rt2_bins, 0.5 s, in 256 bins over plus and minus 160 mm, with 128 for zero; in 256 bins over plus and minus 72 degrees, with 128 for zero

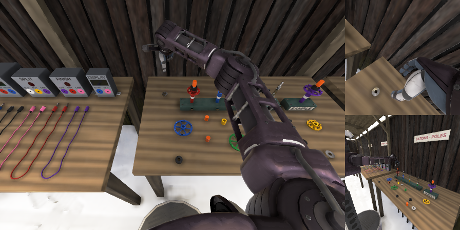R 689 -179 184, 0 0 -100, 97 -23 0, 49, tips 13 8 105, 20 70 105, 6 70 105, -8 34 56, -18 33 50. Base. Camera 123 -26 558, 58 -20 -79, -33 -95 0

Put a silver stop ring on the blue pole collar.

0 129 128 54 128 128 128 100 128 128 128 128 128 128 128 128 128 128 128 128 128 128 128 128 128 128
